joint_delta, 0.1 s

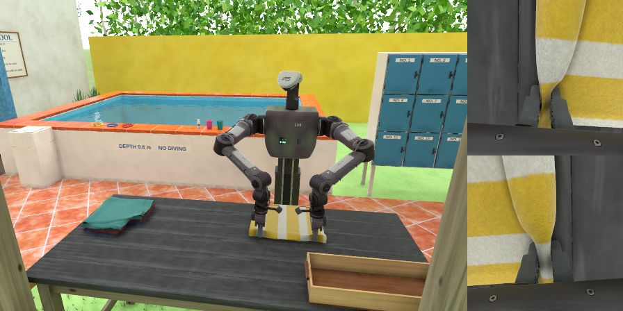R joints 82 25 -109 79 -67 -3 54, 511 -130 25, 0 -1 -100, 100 0 0, 14. L joints 83 25 -110 80 -67 -2 55, 510 129 25, 0 0 -100, -100 0 0, 12. Torso joints 765. Base. Camera 1828 -47 898, -93 -15 -34, -16 99 -1

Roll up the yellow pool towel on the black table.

R500500500500500500500498 L500500500500501499500498 B500500500
